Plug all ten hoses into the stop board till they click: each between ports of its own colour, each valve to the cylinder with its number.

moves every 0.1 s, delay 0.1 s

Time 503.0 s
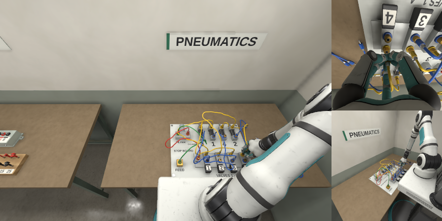C550 R630706339490598517436481574009t500493643i509498645m510510644r490513645l490497645e600554300

R499503499
R499503499
R499503499
hold
R499502499
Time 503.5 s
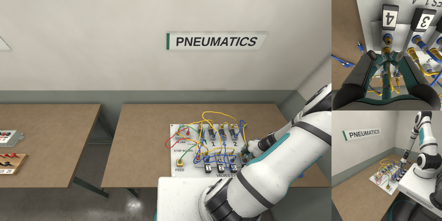C550 R630707339490598517436481574009t500493643i509498645m509510644r490513645l490497645e601555300

hold
hold
R499506500t500526477i461511458m475469462r524467462l540512457
R499509500t500529473i458512451m473466455r526464455l543513450
R499510500t500529473i458512450m473466454r527464454l543513449
R499511500
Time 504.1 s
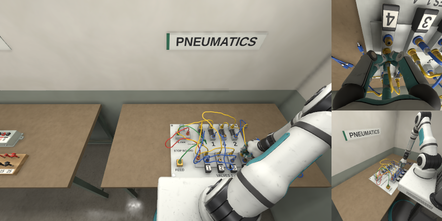C550 R630709339490598517436481574007t500494642i508499644m509510644r490512644l491498645e602556301

R499513500
R499512501i458512451
R498513501
R498514501
Rl543512451
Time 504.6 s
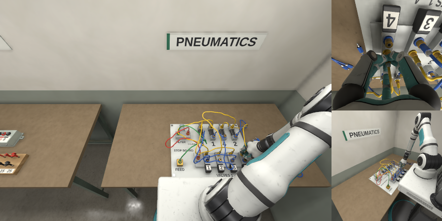C550 R631710339490598518436480574007t500495641i508500644m509510644r490512644l491498644e603557303

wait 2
R499507501
R499501500
R499499500
R499497500
Rr527465455l543512450
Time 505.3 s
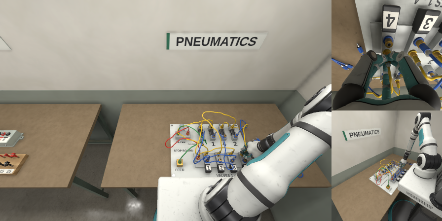C550 R630710338490598517436481574007t500495641i508499644m509510644r490511644l491498644e602556301

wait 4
Rt500525478i461511457m474467460r526467460l540512456
R499499500t500512491i475506480m482479481r518478481l526507479
Rt500492502i501498498m497499498r504497498l500499498
Rt500482505i514494503m504509503r497508502l487495502
Ri514494502m505511502r496509502l485495502
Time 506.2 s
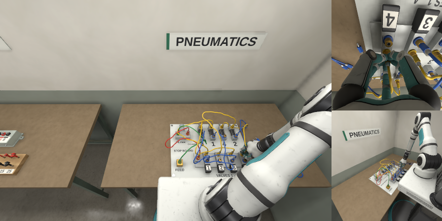C550 R630710339490598517436481574011t500491643i510497644m510510644r489512645l489496645e602556302

Rm505511502r496510502l489497502
Ri505498501m503505501r497507502l495498501
R499498498i502499500m501501500r498505501
R500491497t500496500i504499500m502502500r496507500l496499500
R502481496t500492500i507498501m504505500r494509500l493498500
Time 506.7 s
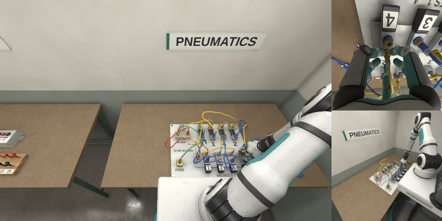C550 R630708338490598517436481574036t500476647i523492646m515521646r484522647l477492646e601555300

R505471492t500492500i508498500m504506500r493510499l492498500
R507463488i506498500m503504500
R511461485498502500500l497499500
R515463484497504500500t500499500r499501500
R520467486495506500500r502496500
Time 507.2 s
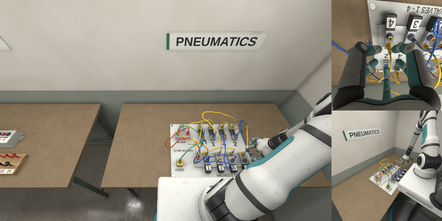C550 R635692333490598515437482576053t500468647i531490646m519526646r478532646l469490646e595546293

R525471489494508500500r503495500
R531480497494508499500
R534489506495507499500
R528496509496505500500
R519499507498503500500
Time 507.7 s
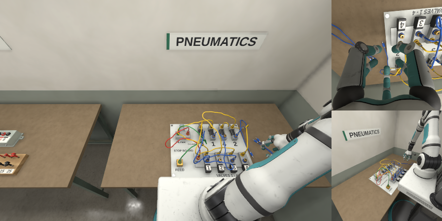C550 R651680331493599507448490585050t500467647i531490646m519526646r480527646l469490646e594544289

R508499503
R501499500500500499500
hold
hold
hold
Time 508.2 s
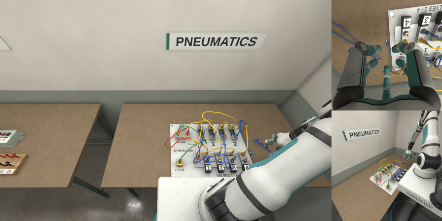C550 R654680332493600506450492586049t500467647i531490646m519526646r481527646l469490646e597547290

hold
R499499500
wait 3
R501505504499502500500t500504500i497501500m498497500r501498500l503501500
R503512510498504499500t500505500i496501500m497496500r502497500l505501500
R506521518496507498500t500505500
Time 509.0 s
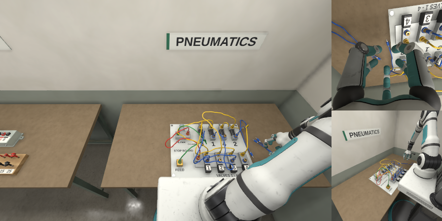C550 R655682334493600505452493587047t500469647i530490646m518525646r481526646l470490647e598547292

R509527524494510497500t500505500i496501500m497496500r502497500l505501500
R510531527493513496500i496502500m498497500r502497500l504502500
R510532527492515496500i496502500r502497500l503501500
R509531525493514496500i497501500r502497500
R508527523495511495500t500503499i498500499m498498499r501499499l503501499
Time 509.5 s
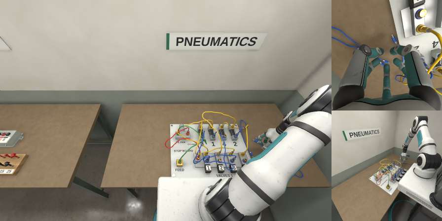C550 R660698348499600493472507596036t500475647i524492646m515520647r484522646l476492647e604562305

R506519517497507496500t500501500i499500500m500499500r501498500l501500500
R504512510498504498500
R501505504r501499501
Rt500499500l499500500
hold
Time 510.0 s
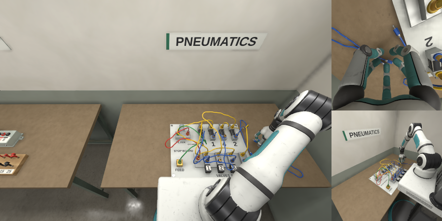C550 R663707354502599487482513598033t500476647i523492646m515520646r485520647l477492646e607574313

R499499499
hold
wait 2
R495502495502498500500
R491507491503494501500
R487511486504489502500
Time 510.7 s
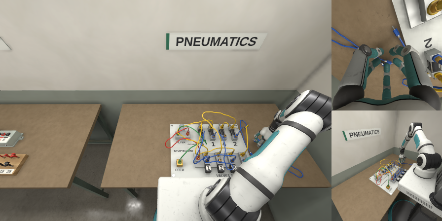C550 R662708353502599489480511597033t500476647i523492646m515520646r486520647l477492646e607573313

R484514484505485502500
R484515484506484502500
R485517486506485501500
R487519488504490501500
R490520491502495501500
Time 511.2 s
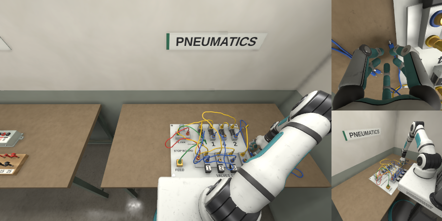C550 R654717346500600499454501589033t500476647i523492646m515520646r486520647l477492646e608571310

R495517495501498500500
R498512498
R499506499
R500503499
R505501500
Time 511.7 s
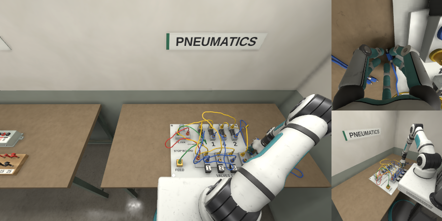C550 R652724345500600500452500588033t500476647i523492646m515520646r486520647l477492646e611575310

R511499501
R513499502
R513499502
R513499502
R511498501
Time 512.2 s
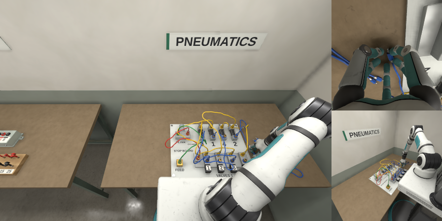C550 R659725346500600500452500588033t500476647i523492646m515519646r486520647l477492646e613578310

R505496500
R499493499
R496486498
R497481499
R498486499
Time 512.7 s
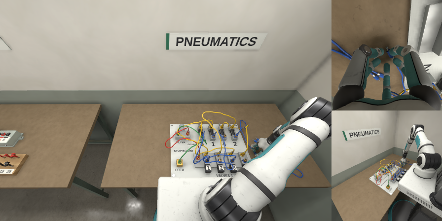C550 R661721346500600500452500588033t500476647i523492646m515519646r486520647l477492646e613577309

hold
hold
hold
R499492499
R499484500500501500500
R500478503497507499500
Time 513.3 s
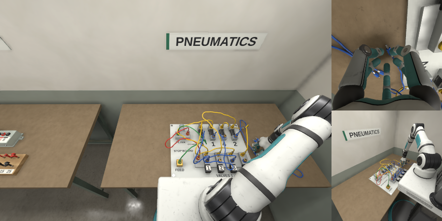C550 R660718346500600500452500588033t500476647i523492646m515519646r486520647l477492646e611573308

R501477506495513499500
R504481512494516498500
R505488514493517498500
R504493513495513498500
R503495510497508498500
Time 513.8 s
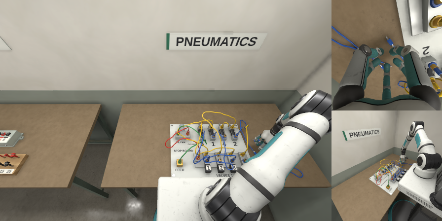C550 R662708351502600491474509596033t500476647i523492646m515519646r486520647l477492646e608571311

R501496505
hold
hold
hold
hold
R497506495500498500500
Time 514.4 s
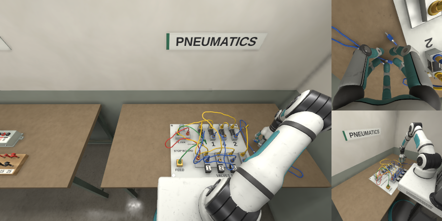C550 R663707354502599488481512597033t500476647i523492646m515519646r486520647l477492646e607573313

R493513490500496500500
R490520487500493500500
R489523486500491500500
R490526486500493500500
R492526489500496500500
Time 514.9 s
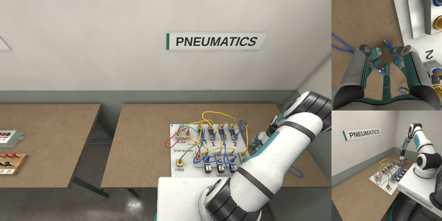C550 R660715349503599488471512595033t500476647i523492646m515519646r486520647l477492646e608575313

R495520494500498500500
R498514497
R499509499
R499505499
R499502499
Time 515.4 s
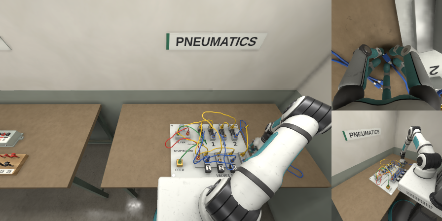C550 R658726346503599488467512594033t500475647i523492646m515519646r486520647l477492646e611581314

R499503499m499501500
hold
Rt500504500i497501500m498499501r501498501l503501500
R499502498500500500500t500505500i496501500m497498501r502498501l504501500
Rt500505500i496502500r502497501l504501500
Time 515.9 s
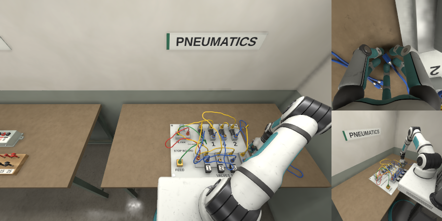C550 R658726346504599489467512594030t500477647i522493646m514518646r487518646l478493646e611581315

Rt500506499i495502500m497497500r503497500l505502500
Rt500506499i495502500m497497500r503497500l505502500
Ri495501500m500501500r500501500l505502500
Rt500501500i495501500m500501500l505502500
Rt500500499i495501500l505502500
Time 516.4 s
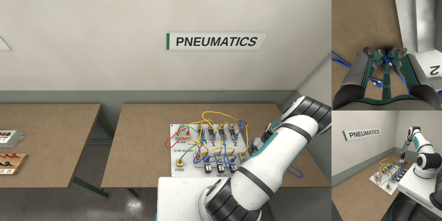C550 R658726346504599489467512594023t500481647i516495647m512515647r488516647l484495647e611581314

Ri495502500l505502500
Ri495502500l500500499
Rt500504499i496502497m498497499r502497499l505501497
Rt500508497i491503494m495494496r505494496l510503494
Rt500510495i488504491m493490494r507490494l514504492
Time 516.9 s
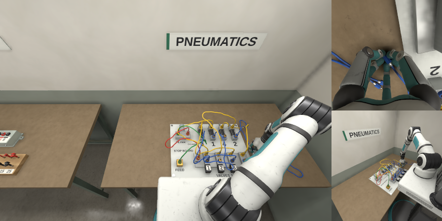C550 R658726346504599489467512594023t500481647i512496647m512516646r488516646l486496647e611581315

hold
R499500499i489503493m493492495r507492495
R499497500i490501494m493495496l513501493
R499495500t500506497
R499492499
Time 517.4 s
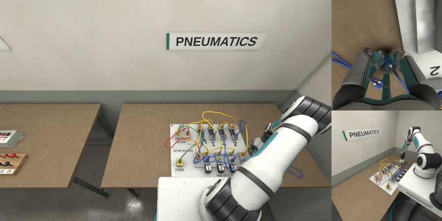C550 R658725346504599488467512594018t500485645i512498645m511513645r488514645l487498646e611580314

R499490499i489501494m492495496r508494495l514500493
R499491499
R499493499
hold
hold
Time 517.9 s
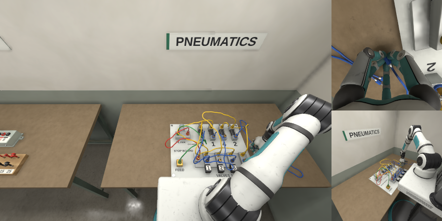C550 R658722346504599488467512594018t500485645i512497645m511513645r488514645l487497646e610578314

Ri489500495m492496496r509494495l513500493
hold
R499498499t500512494i480503488m486489490r515487489l523503486
R499497499t500521486i469507475m479480479r521478478l533506473
R499495499t500523484i466508471m477477475r523475474l536507469
R499495499
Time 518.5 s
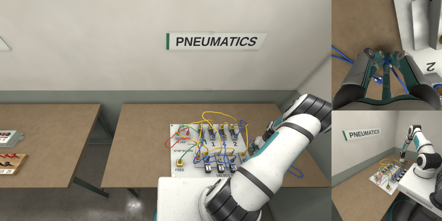C550 R658722346504599488467512594015t500486645i511497645m511512644r489513644l488497646e610577313

R499493499i467507472l536506469
R500490500i469506475r523480477l532507473
R500486500m478480477r523481477
R499484499i469506474
R499484499r524481477
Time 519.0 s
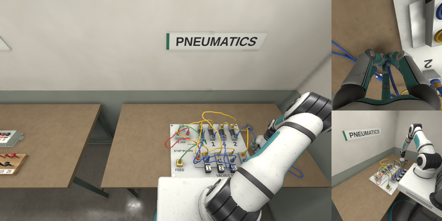C550 R658717346504599488467512594008t500492641i509498644m509510643r489509643l491497644e609574312

R499486499
R499491499r524482477
Ri469505474r525482477
R499498499
Rl532506472
